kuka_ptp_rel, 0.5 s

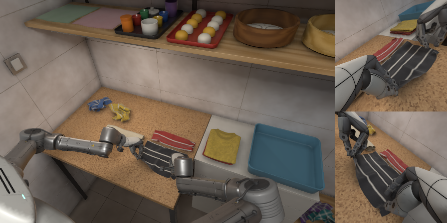R joints 73 57 -108 117 21 -36 96, 577 -115 850, -10 15 -98, 92 39 -4, 13, tips 16 35 134, 27 64 137, 7 65 136, -11 44 70. L joints 47 50 -70 115 39 -51 61, 586 90 848, -14 -20 -97, -90 43 4, 0, tips 16 -39 136, 24 -47 133, 9 -53 136, -11 -46 60. Torso joints 748. Base. Camera 83 -368 1806, 64 33 -69, 41 -91 -5

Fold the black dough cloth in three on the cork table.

R: PTP_REL {A1 -0.15, A2 -4.36, A3 -0.28, A4 4.11, A5 -2.89, A6 -18.97, A7 8.76}
R: GRIP(39.9)
R: SET_thumb({thumb_x -0.5, thumb_y -2.1, thumb_z 0.1})
R: SET_index({index_x -1.7, index_y 4.2, index_z -0.6})
R: SET_middle({middle_x -0.3, middle_y 3.9, middle_z 0.1})
L: PTP_REL {A1 -0.01, A2 -0.03, A3 -0.01, A4 -0.05, A5 -0.01, A6 0.03, A7 -0.02}
